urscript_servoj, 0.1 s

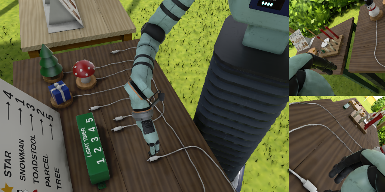R joints 13 31 -16 89 69 -70 -10, 455 -241 75, 0 0 -100, 75 66 0, 21, tips 12 22 104, 20 56 105, 5 56 105. L joints 21 -6 6 136 64 -162 67, 393 209 309, 0 0 -100, -100 0 0, 81, tips 13 10 103, 18 -89 104, 3 -90 105. Torso joints 387. Base. Camera 855 -113 777, -63 -25 -74, -40 92 3
servoj([0.2339, 0.5348, -0.2724, 1.5546, 1.2066, -1.2190, -0.1696]) # right
rq_move(189) # right
set_thumb([0.012, 0.022, 0.104]) # right
set_index([0.020, 0.056, 0.105]) # right
set_middle([0.005, 0.056, 0.105]) # right
servoj([0.3747, -0.1100, 0.0991, 2.3700, 1.1164, -2.8205, 1.1617]) # left
rq_move(0) # left
set_thumb([0.013, 0.010, 0.103]) # left
set_index([0.018, -0.089, 0.104]) # left
set_middle([0.003, -0.090, 0.105]) # left
set_torso([0.387])
set_base([0.000, 0.000, 0.0000])

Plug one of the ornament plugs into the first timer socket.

servoj([0.2318, 0.5396, -0.2749, 1.5355, 1.2298, -1.2089, -0.2152]) # right
rq_move(187) # right
